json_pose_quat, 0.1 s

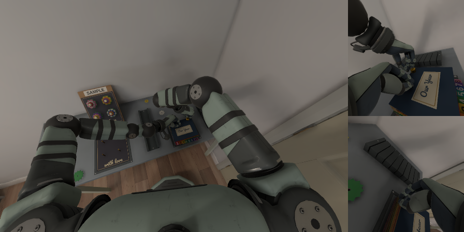R 512 -123 63, 4 1 -100, 0 -100 -1, 0, tips 13 34 103, 19 44 105, 7 49 106, -8 36 48. L 456 -66 66, -2 -59 -81, -84 45 -31, 0, tips 13 -37 103, 20 -41 105, 4 -40 104, -9 -36 48. Base. Head -6 57. Camera 129 -6 684, 53 -5 -85, -10 -99 0
{"right": {"position": [0.512, -0.123, 0.063], "rotation": [0.005, -1.000, 0.000, -0.018], "gripper": 0.000, "thumb": [0.013, 0.034, 0.103], "index": [0.019, 0.044, 0.105], "middle": [0.007, 0.049, 0.106], "ring": [-0.008, 0.036, 0.048]}, "left": {"position": [0.456, -0.066, 0.066], "rotation": [0.157, 0.450, -0.837, 0.268], "gripper": 0.000, "thumb": [0.013, -0.037, 0.103], "index": [0.020, -0.041, 0.105], "middle": [0.004, -0.040, 0.104], "ring": [-0.009, -0.036, 0.048]}, "base": [0.000, 0.000, 0.000], "head": [-0.101, 1.001]}

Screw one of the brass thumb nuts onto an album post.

{"right": {"position": [0.507, -0.124, 0.064], "rotation": [0.004, -1.000, 0.004, -0.013], "thumb": [0.013, 0.033, 0.103], "index": [0.020, 0.044, 0.105], "middle": [0.005, 0.044, 0.104], "ring": [-0.009, 0.035, 0.050]}, "left": {"position": [0.453, -0.066, 0.066], "thumb": [0.014, -0.049, 0.098], "index": [0.018, -0.034, 0.102], "middle": [0.004, -0.035, 0.101], "ring": [-0.009, -0.036, 0.047]}}
